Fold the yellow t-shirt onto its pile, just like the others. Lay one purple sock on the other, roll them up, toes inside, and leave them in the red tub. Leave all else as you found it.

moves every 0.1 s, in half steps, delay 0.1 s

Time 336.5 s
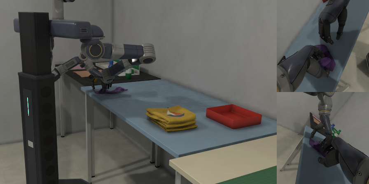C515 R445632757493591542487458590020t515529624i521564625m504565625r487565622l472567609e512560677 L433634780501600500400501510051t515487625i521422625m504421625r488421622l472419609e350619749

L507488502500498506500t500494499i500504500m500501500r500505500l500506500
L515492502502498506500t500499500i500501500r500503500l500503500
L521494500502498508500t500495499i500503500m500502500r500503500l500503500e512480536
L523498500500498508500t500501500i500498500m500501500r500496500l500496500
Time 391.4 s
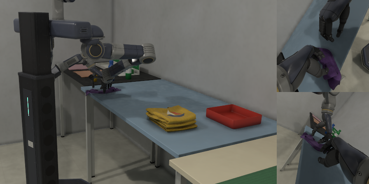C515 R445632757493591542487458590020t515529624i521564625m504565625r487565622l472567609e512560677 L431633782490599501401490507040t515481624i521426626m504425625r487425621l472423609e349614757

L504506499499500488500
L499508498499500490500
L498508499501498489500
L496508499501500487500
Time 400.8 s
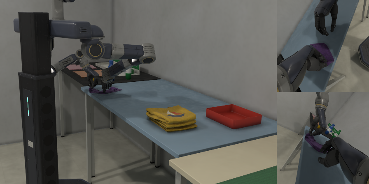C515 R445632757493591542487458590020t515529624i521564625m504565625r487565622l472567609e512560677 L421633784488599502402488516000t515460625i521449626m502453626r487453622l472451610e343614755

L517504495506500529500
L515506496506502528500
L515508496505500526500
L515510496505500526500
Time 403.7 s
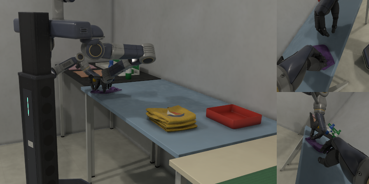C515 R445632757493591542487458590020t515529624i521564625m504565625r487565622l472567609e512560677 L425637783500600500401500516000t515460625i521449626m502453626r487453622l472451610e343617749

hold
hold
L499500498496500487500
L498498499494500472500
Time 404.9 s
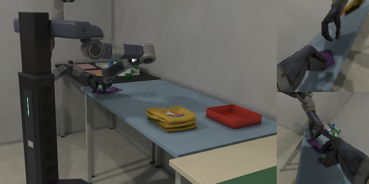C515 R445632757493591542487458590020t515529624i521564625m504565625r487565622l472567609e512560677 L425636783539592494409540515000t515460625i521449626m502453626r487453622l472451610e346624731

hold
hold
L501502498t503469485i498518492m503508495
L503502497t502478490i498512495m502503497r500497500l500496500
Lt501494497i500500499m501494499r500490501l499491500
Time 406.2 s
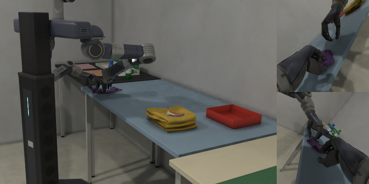C515 R445632757493591542487458590020t515529624i521564625m504565625r487565622l472567609e512560677 L425637783540591493410541515015t515469624i521438625m504438625r487438622l473437610e346624730

hold
hold
L496500499501500504500
L491500498502500506500
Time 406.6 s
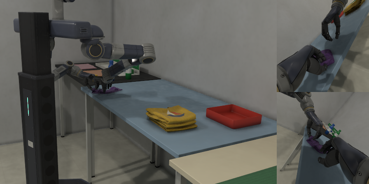C515 R445632757493591542487458590020t515529624i521564625m504565625r487565622l472567609e512560677 L424637783540591493410541515014t515468624i521439625m504438625r487438622l473436610e346624730

L491500498502500506500
L493502498502500506500
L493504496500500506500
L495506495500500506500
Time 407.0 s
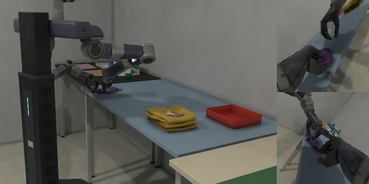C515 R445632757493591542487458590020t515529624i521564625m504565625r487565622l472567609e512560677 L422637783536593494408536515014t515468624i521439625m504438625r487438622l473436610e346624731

hold
hold
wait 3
L500498500
Le491498507
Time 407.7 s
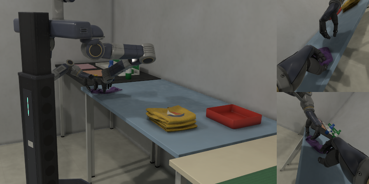C515 R445632757493591542487458590020t515529624i521564625m504565625r487565622l472567609e512560677 L422638783533594494407534515014t515468624i521439625m504438625r487438622l473436610e346624731

hold
hold
hold
L501500498503500512500
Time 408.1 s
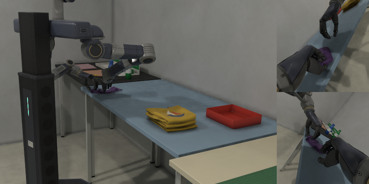C515 R445632757493591542487458590020t515529624i521564625m504565625r487565622l472567609e512560677 L422638783533594494407534515014t515468624i521439625m504438625r487438622l473436610e345624731

L505502496505500526500
L505502496505500526500
L503502497503500520500
L501500498502500514500
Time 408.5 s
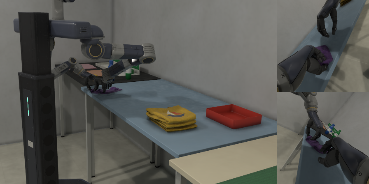C515 R445632757493591542487458590020t515529624i521564625m504565625r487565622l472567609e512560677 L422639783520598497403520516014t515468624i521439625m504439625r487438622l473436610e343622737

L498500499503500510500
L496500499
L494500500501500502500
L488500501
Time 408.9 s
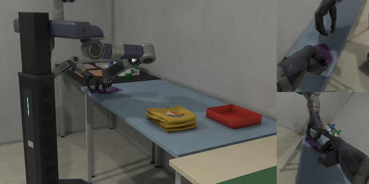C515 R445632757493591542487457590020t515529624i521564625m504565625r487565622l472567609e512560677 L422639783512599498402512516014t515468624i521439625m504439625r487438622l473436610e343621740

L486500502
L486502502
L484500502m500500501
L484500502
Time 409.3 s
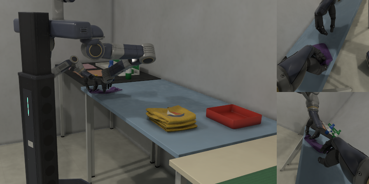C515 R445632757493591542487458590020t515529624i521564625m504565625r487565622l472567609e512560677 L419639784512599498402512516014t515468624i521439625m504439625r487438622l473436610e342621739

L484500502i499500501
L486502502
L486502502499500498500
L486502502499500496500
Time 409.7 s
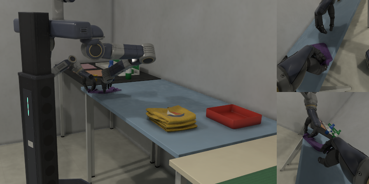C515 R445632757493591542487457590020t515529624i521564625m504565625r487565622l472567609e512560677 L416639784512599498402512516015t515468624i521438626m504438626r487438622l473436610e342621738

L488502501499500496500i500501499m500501499
L487502499498500494500
L485502500498500494500i501501499
L486502502498500494500
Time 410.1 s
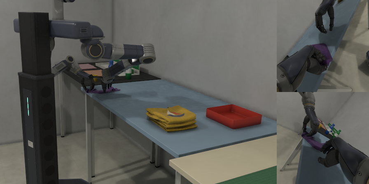C515 R445632757493591542487458590020t515529624i521564625m504565625r487565622l472567609e512560677 L414639785516599497403516516014t515468624i520439626m504439625r487438622l473436610e342622735

L488502501500500492500
Lm499500500
L498500499
hold
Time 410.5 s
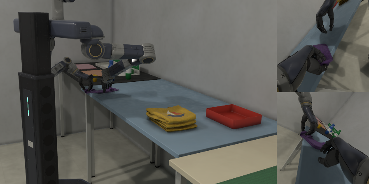C515 R445632757493591542487458590020t515529624i521564625m504565625r487565622l472567609e512560677 L411639785521598497403521515014t515468624i521439625m504439625r487438622l473436610e342623733

hold
L498494499499500496500
L496488499497500490500m501500501
L494488500498500486500
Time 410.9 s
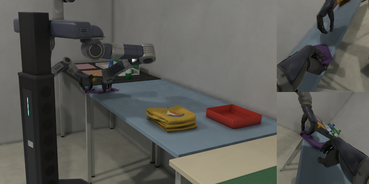C515 R445632757493591542487458590020t515529624i521564625m504565625r487565622l472567609e512560677 L411638785523597496404523515014t515468624i521439625m503439625r487438622l473436610e342623733

L494488500498500484500
L494488500498500484500
L492488500498500484500
L488490501497500482500
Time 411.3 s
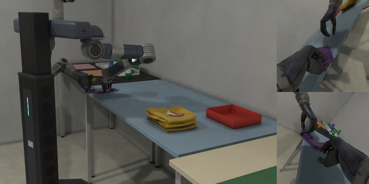C515 R445632757493591542487458590020t515529624i521564625m504565625r487565622l472567609e512560677 L410636786534594494407535515014t515468624i521439625m504439626r487438622l473436610e343624730

L485492500497500480500
L484494500497500480500
L482496501497500480500e498500492
L480500502497500480500
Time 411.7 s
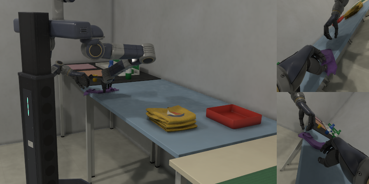C515 R445632757493591542487458590020t515529624i521564625m504565625r487565622l472567609e512560677 L407634786548587492414549514014t515468624i521439625m504439626r487438622l473436610e344625727

L478506502497500480500
L478506502497500480500
L478506504497500482500
L480508502497500482500
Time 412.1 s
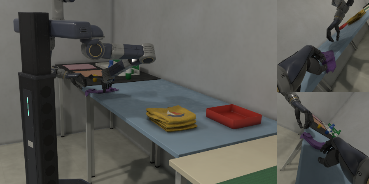C515 R445632757493591542487458590020t515529624i521564625m504565625r487565622l472567609e512560677 L403635787561579490422562512014t515468624i521439625m504439626r487438622l473436610e345625725

L482510501497500482500
L482514501497500482500
L482520503497500482500
L484524502497500482500
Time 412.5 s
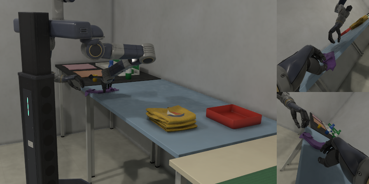C515 R445632757493591542487458590020t515529624i521564625m504565625r487565622l472567609e512560677 L399637788572569488432573511014t515468624i521439625m504439626r487438622l473436610e345625725

L486524502498500484500
L491514498
hold
hold
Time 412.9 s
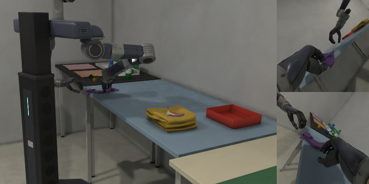C515 R445632757493591542487458590020t515529624i521564625m504565625r487565622l472567609e512560677 L397641788578562487439579510014t515468624i521439625m504439626r487438622l473436610e344625726

hold
hold
hold
hold
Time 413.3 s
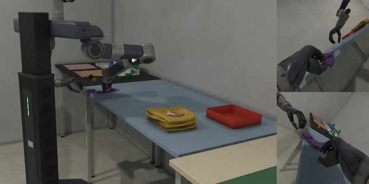C515 R445632757493591542487458590020t515529624i521564625m504565625r487565622l472567609e512560677 L397641788577562487439578510014t515468624i521439625m504439626r487438622l473436610e344625726

hold
L501500498t500506500i500493500m500493499r500494500l500493500
L501502498499500498500t500515500i500485500m500485499r501491500l500489500
L503504497t500522501i500479501m500479500r500484500l499480500
L503502497t500526500i500474500m500476500r500479501l499476498
